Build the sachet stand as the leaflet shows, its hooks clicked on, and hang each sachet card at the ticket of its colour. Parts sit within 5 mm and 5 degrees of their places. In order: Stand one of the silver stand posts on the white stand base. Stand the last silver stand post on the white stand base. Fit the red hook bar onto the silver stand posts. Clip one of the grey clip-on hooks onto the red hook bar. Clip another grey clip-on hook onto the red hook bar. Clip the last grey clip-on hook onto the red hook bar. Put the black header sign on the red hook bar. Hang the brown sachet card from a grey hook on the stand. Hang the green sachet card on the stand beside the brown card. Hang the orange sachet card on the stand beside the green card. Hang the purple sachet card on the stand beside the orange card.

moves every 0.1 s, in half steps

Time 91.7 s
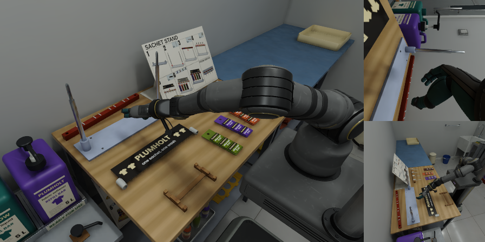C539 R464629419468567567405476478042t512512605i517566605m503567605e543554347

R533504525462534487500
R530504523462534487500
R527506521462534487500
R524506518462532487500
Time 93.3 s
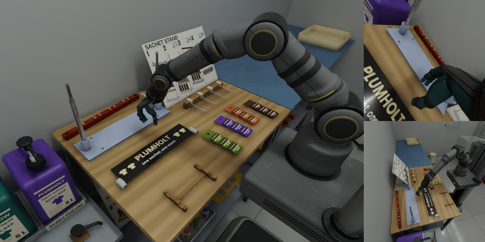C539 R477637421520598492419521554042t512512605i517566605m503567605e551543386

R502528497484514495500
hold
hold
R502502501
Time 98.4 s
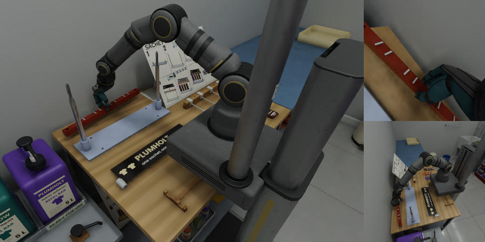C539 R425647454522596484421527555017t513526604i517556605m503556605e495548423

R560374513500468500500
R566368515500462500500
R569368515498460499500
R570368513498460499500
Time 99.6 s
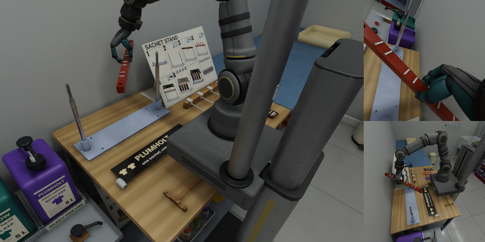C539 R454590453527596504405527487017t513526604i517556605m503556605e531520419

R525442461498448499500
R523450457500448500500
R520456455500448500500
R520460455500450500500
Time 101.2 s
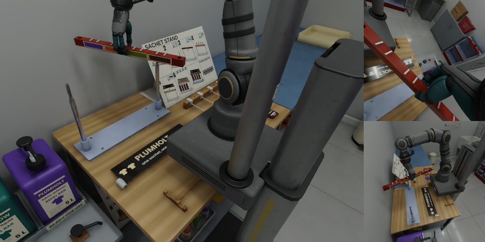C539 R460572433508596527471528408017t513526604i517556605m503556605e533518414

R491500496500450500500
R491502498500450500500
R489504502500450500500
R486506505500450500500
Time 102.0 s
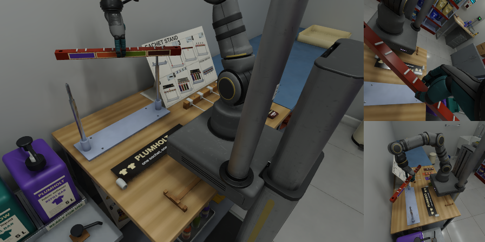C539 R456574434493596527525528407017t513526604i517556605m503556605e525523421

R485508506500450500500
R485508506500448500500
R485508506500450500500
R485508506500450500500
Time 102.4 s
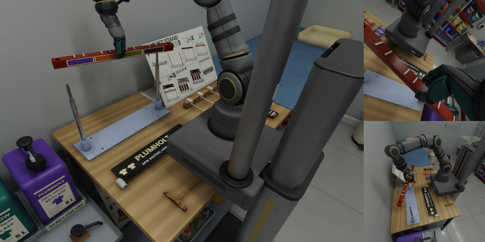C539 R453575434486596524550528418017t513526604i517556605m503556605e520526424

R485508506500450500500
R486510505500452500500
R489518504500460500500
R494524505500472500500
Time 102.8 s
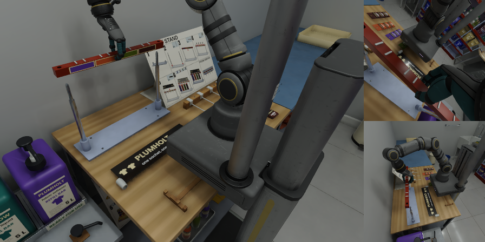C539 R450578435480596519569528433017t513526604i517556605m503556605e516529426

R498522503500484500500
hold
hold
Rt502520493i500485495
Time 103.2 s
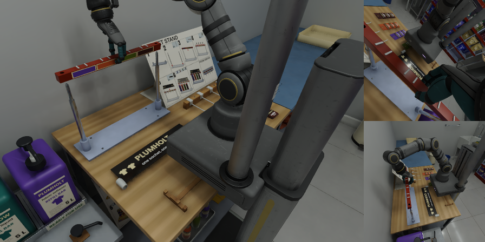C539 R450580435479596518572528436017t513526604i517556605m503556605e515530426

hold
hold
hold
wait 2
R500498503497500498500
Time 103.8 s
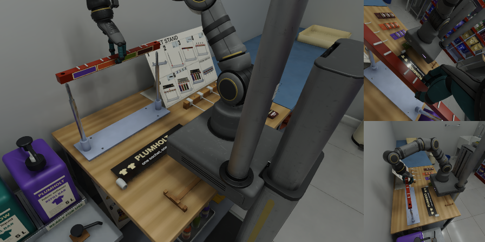C539 R450580435479596518572528436018t513526604i518555605m504556605e515530426

R502498504493502492500
R502498504493502490500
R503500502493502490500
R503508502495502494500
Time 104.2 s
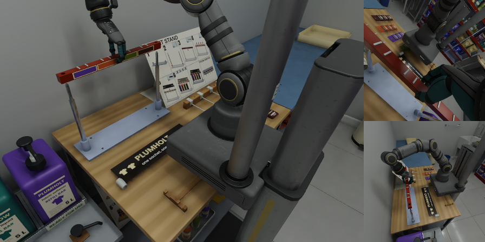C539 R450580435484598515573522435018t513526604i518555605m504556605e513532428

R504518501
R503524502
R502526501
R502518501
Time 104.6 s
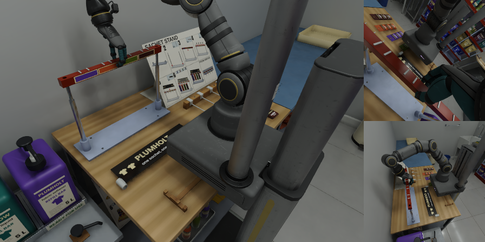C539 R451584435485598514572520434018t513526604i518555605m504556605e513533428

R502510501
hold
hold
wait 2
R502512501
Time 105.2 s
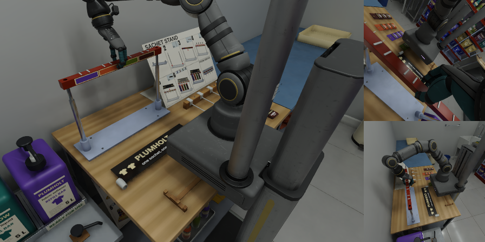C539 R451585435485598514572520434018t513526604i518555605m504556605e513533429

R502528501
R502544501
R500550500
R500550500
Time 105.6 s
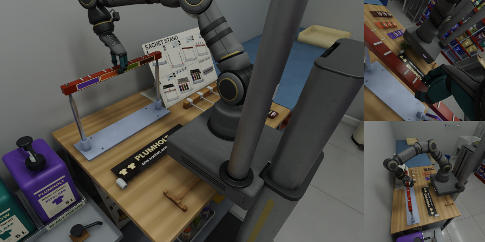C539 R451590435485598514572520434018t513526604i518555605m504556605e513533429

R500542500
R502528501
hold
R502504501
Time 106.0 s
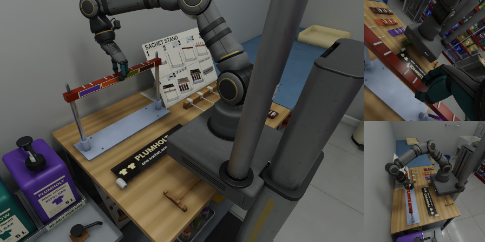C539 R451597435485598514572520434018t513526604i518555605m504556605e512534430

hold
Rt503520493m500491497
hold
Rt502510497i499492498m500496499
R502496501t499500500i500499500m501500500
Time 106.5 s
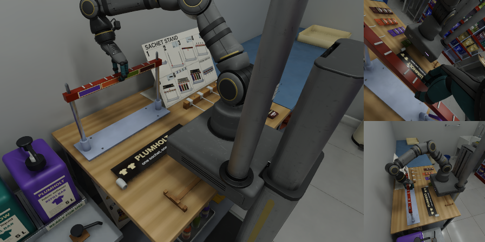C539 R451597435485598514572520434018t513526604i518556605m503556605e512534430

Rt500499500i500501500m500501500
R502494501t500499500i500502500m500502500
R504482498t500499500i500502500m500502500
R509462494t500498500i500503500m500503500
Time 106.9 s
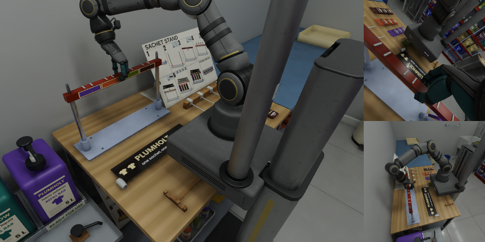C539 R451596435485598514572520434023t513523605i518558606m504558606e513534430

R523446510t500490500i500508500m500508500
R541440541t500486500i500513500m500513500
R554450564t500486500
R555468570
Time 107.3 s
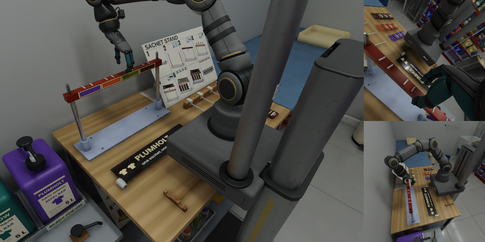C539 R456588440485598514572521434046t513511605i518569606m504570606e517530429

R543484553
R526494532
hold
hold
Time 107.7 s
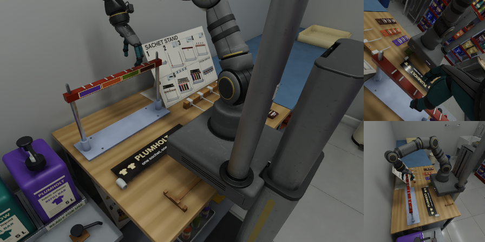C539 R461586446485598514572521434052t513507605i518571606m504572606e521529430

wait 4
R500500500
R500502500
hold
hold
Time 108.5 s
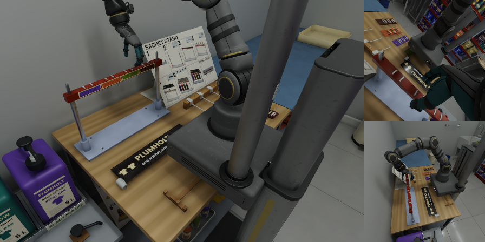C539 R461586446485598514572520434052t513507605i518571606m504572606e521529430

hold
B499500500
B491500500
B477500500
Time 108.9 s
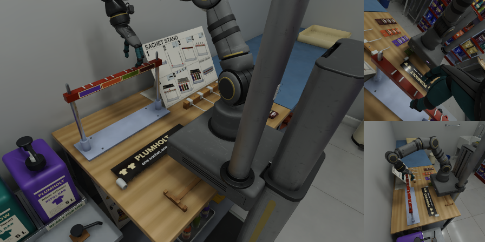C539 R461586446485598514572520434052t513507605i518571606m504572606e522529429

R504496498500500500500 B462499499
B450499499
B444499499
B444499499
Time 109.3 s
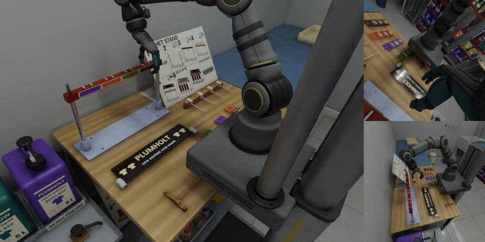C539 R477586433485598514572520434052t513507605i518571606m504572606e536529417

B450499499
R500500503 B461500499
B476500499
hold
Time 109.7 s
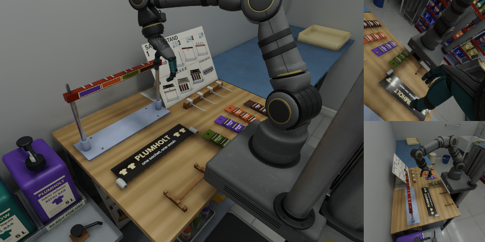C539 R490586422485598514572520434052t513507605i518572606m504572606e549529406

hold
hold
hold
hold
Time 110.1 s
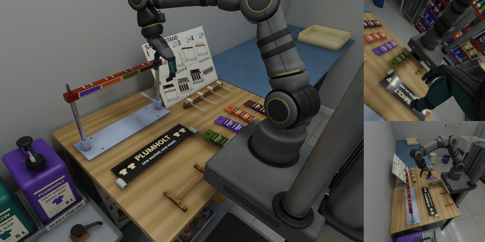C539 R490586422485598514572520434052t513507605i518572606m504572606e549529406

hold
hold
R500500503499508502500
R502502504499520502500
R502504504498532503500
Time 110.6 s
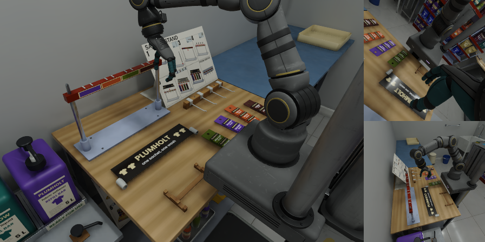C539 R490586423486598514568520429052t513507605i518572606m504572606e550529406

R502506504496542505500
R502506507495546506500
R502506507495550506500
R502508507495550506500
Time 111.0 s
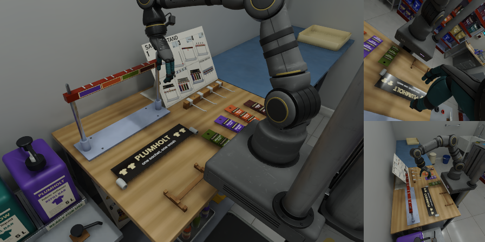C539 R490587423487598516547520414052t513507605i518572606m504572606e552528406

R502508507495550506500
R502508507495550506500
R503508510495552506500
R503510510495552506500
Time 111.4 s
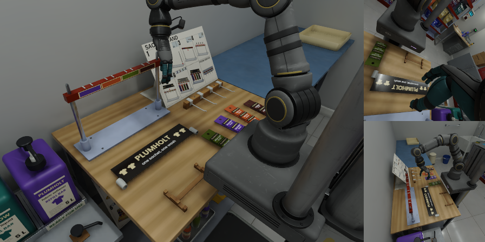C539 R490589424488598517520519404052t513507605i518572606m504572606e555526405

R504512511495550506500
R506516512495550506500
R508518513495550506500
R509520514495550506500
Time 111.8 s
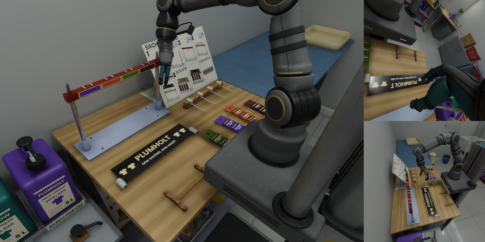C539 R491591426490598518492517402052t513507605i518572606m504572606e559524403

R509520514495550506500
R509524517495550506500
R511526518495550506500
R514530521495552506500
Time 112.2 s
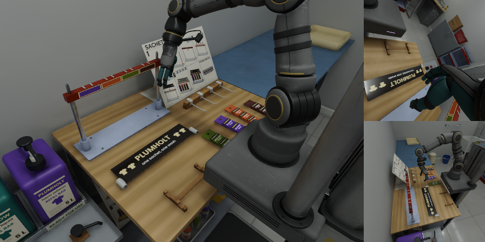C539 R493595429491598518465514407052t513507605i518572606m504572606e562522401

R514532521495552506500
R517534523495550506500
R516536525495550506500
R518538526494550508500
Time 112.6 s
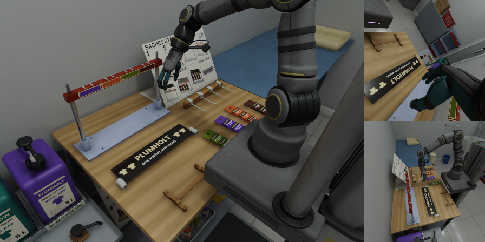C539 R495601432493598517440509421052t513507605i518572606m504572606e565521399

R519540527494550508500
R520542530494550508500
R520542533495550506500
R521542536494550505500
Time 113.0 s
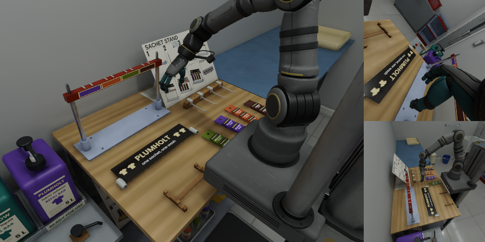C539 R499608437494599516420504440052t513507605i518572606m504572606e567520398

R522540537495550506500
R521540539495550506500
R521538541495550506500
R522538544495552506500
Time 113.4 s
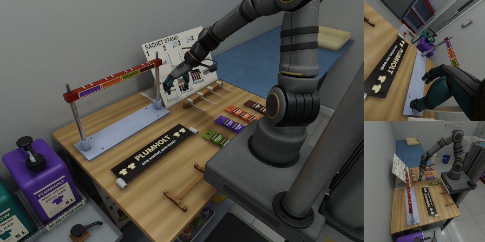C539 R502614443494599514406500465052t513507605i518572606m504572606e568521400

R522536547494552508500
R522536550494550508500
R523536553494550508500
R523536555494550505500
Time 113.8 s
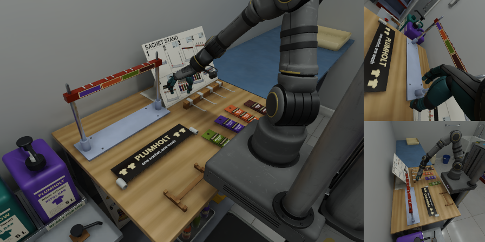C539 R505620451494599512400495493052t513507605i518572606m504572606e570522404

R525536557494550505500
R524534558495550506500
R524534561494550508500
R523532563494550508500
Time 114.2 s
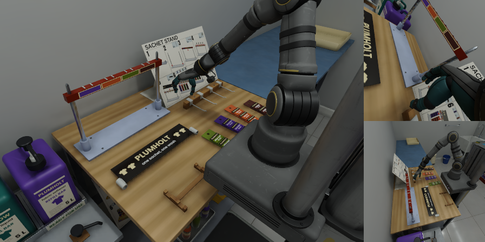C539 R509626460493599510403491521052t513507605i518572606m504572606e572525409

R524532564494550508500
R523532565495550506500
R524532564495552506500
R524532564494550505500
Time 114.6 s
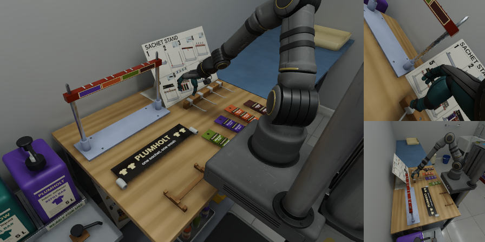C539 R512631469492599509411489544052t513507605i518572606m504572606e576529416

R524534558492548507500
R520536550495540506500
R514536538498530503500
R509526524
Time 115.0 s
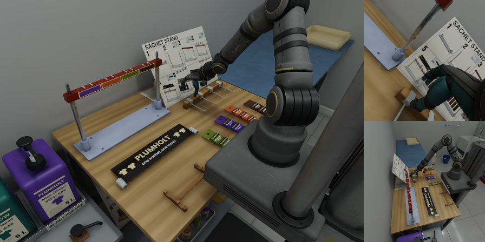C539 R516637478491599508425488565052t513507605i518572606m504572606e571533419

hold
hold
hold
hold
hold
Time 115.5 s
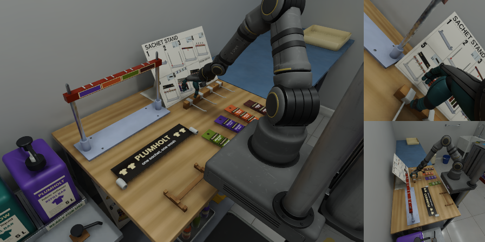C539 R516638479491599508426488566052t513507605i518572606m504572606e569533420

hold
R498500499
hold
R498500499
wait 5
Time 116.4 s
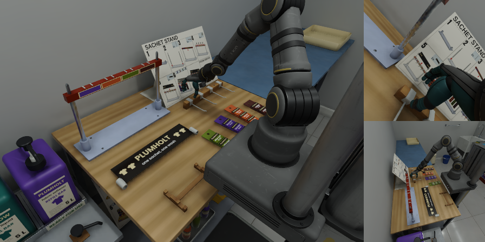C539 R516638478491599508426488566052t513507605i518572606m504572606e568533420

R500520500t500504500i500496500m500495500e476508505
R500542500e460520513
R500556500i500495500m500495500e449528517
R502556501t500504500i500495500m500495500e452530516
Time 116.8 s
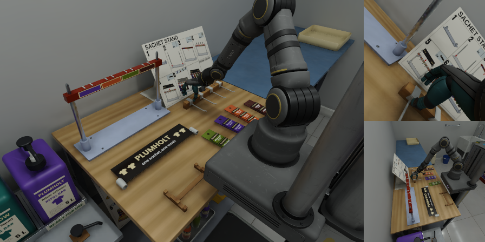C539 R516645478491599508426488566044t513510605i518567606m504567606e564536421

R502538501t500504500i500495500m500494500e466522512
Rt500504500i500495500m500494500e481514505
R500508500t500504500i500494500m500494500
Rt500504500i500494500m500494500
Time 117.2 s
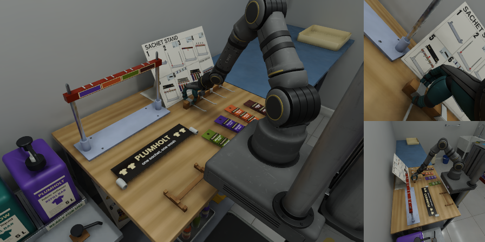C539 R516648478491599508426488566033t513515605i518560606m504560606e560538423

Rt500505500i500494500m500494500
Rt500505500i500494500m500499500
Rt500506499i500499499m500500499
Rt500503499
Rt500509498i499491498m500494498
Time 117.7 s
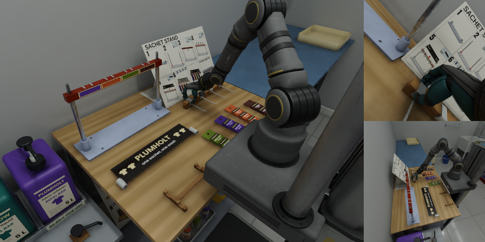C539 R516649478491599508426488566027t513520604i518559605m504559605e560538423

Rt501517495i499484496m500490497
Rt502524492i499480494m500488496
Rm500490497
hold
hold
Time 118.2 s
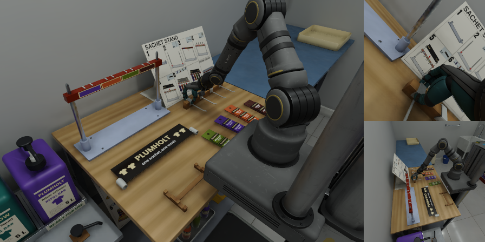C539 R516649478491599508426488566023t513521604i518556606m503557605e560538423

hold
hold
R500474500e499484484
R500444500e506466469
R494408495e522446451
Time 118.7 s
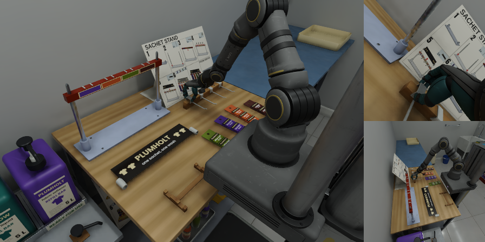C539 R516644478491599508426488566023t513520604i518556605m503557605e560536421

R487384490
R481368485
R476360482
R473358482500500500500
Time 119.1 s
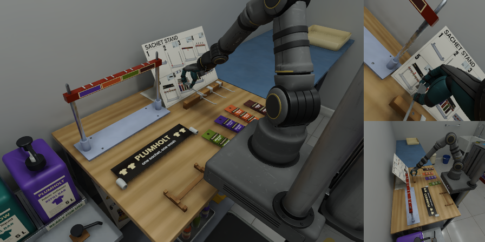C539 R513626476491599508426488566023t513520604i518556605m503556605e566526410

R472360481
R466364479498500499500
R459366474
R447372470
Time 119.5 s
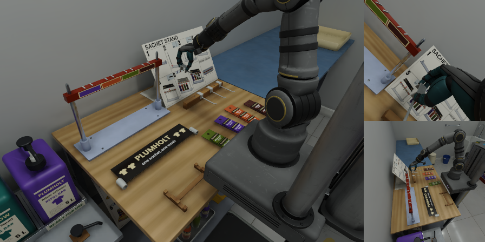C539 R507601472491599508425488566023t513520604i518556605m503556605e566519396

R435380466
R419390461
R407402457
R398414452
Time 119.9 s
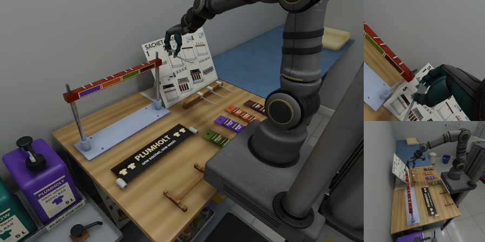C539 R496585467492599508425489566023t513520604i518556605m503556605e565517388

R389428448
R385440443
R380452436
R380466429
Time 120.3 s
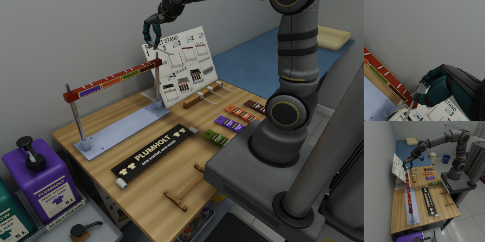C539 R478575458492599507426489566023t513520604i518556605m503556605e561518388

R381478422
R386492416
R391504409
R397518404
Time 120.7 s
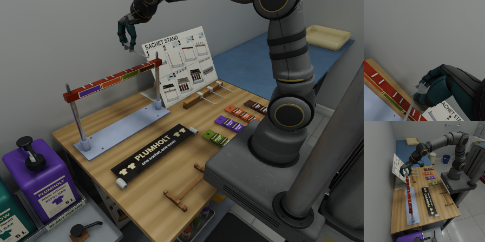C539 R457573443492599507426489566023t513520604i518556605m503556605e552521387

R402530401
R406538399500500500500
R410542397
R412544398
